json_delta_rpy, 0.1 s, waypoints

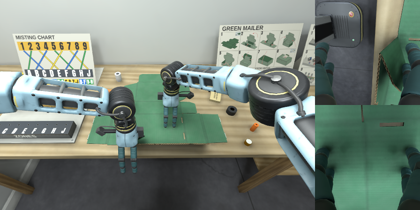R 567 -53 15, 1 1 -100, -100 0 -1, 112, tips 19 -66 132, 19 66 131, -19 66 132, -19 -66 131. L 364 92 53, -12 0 -99, 99 1 -12, 112, tips 19 66 131, 19 -66 131, -19 -66 131, -19 68 130. Base. Head 0 48. Camera 129 1 560, 66 0 -75, 0 -100 0

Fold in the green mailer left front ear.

{"right": {"position": {"x": 0.5, "y": -0.5, "z": -12.1}, "rotation": {"roll": -0.4, "pitch": -1.4, "yaw": 0.0}, "grip": 0.91, "thumb": {"thumb_x": 0.6, "thumb_y": 0.4, "thumb_z": 0.3}, "index": {"index_x": 0.0, "index_y": -6.0, "index_z": 2.3}, "middle": {"middle_x": 0.0, "middle_y": -5.2, "middle_z": 2.2}, "ring": {"ring_x": 0.0, "ring_y": 2.4, "ring_z": 1.0}}, "left": {"position": {"x": -2.2, "y": -1.7, "z": -2.4}, "rotation": {"roll": 0.0, "pitch": 0.6, "yaw": -0.2}, "ring": {"ring_x": 0.0, "ring_y": -0.5, "ring_z": 0.2}}, "base": {"forward": -0.1, "left": 0.0, "turn_left": 0.0}, "head": {"pan": 0.1, "tilt": -0.1}}
